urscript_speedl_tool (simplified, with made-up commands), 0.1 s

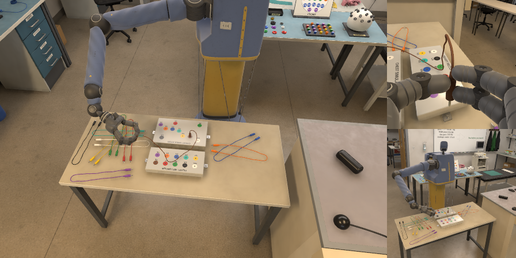R -303 1057 826, 82 36 -44, -47 0 -88, 1, tips 0 -13 159, 15 10 161, -15 12 161. Base. Camera 1249, 0 77 64, 100 0 0

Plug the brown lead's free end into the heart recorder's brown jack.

speedl(in_tool([-0.045, 0.034, 0.259, 0.33, 0.51, -0.09]), a=5)
rq_move(255)
set_thumb([0.000, 0.000, 0.000])
set_index([0.000, 0.000, 0.000])
set_middle([0.000, 0.000, 0.000])
set_base([0.000, 0.000, 0.00])
